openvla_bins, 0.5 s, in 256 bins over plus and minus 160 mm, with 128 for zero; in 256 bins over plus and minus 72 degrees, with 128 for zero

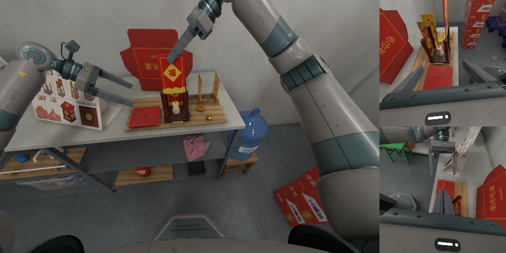R -70 -246 458, -69 54 48, -12 -74 66, 2. L -256 -139 538, 72 24 65, 33 70 -63, 128. Base. Camera 1349, 0 -67 -74

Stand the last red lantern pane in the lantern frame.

128 164 167 128 128 128 0 128 128 128 128 128 128 255 128 128 128
